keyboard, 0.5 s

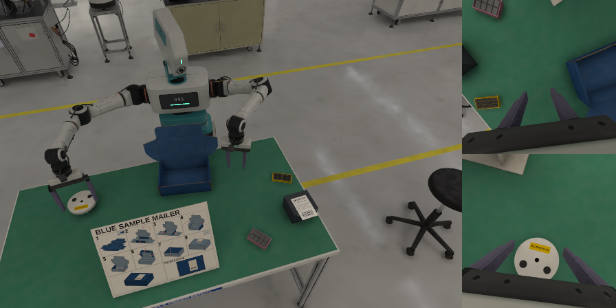R -706 1103 754, 10 97 -24, -92 0 -38, 128. L 12 1046 929, 0 100 0, -99 0 13, 60. Base. Camera 1182, -1 72 69, 100 1 0

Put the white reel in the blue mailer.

R> f28 s1
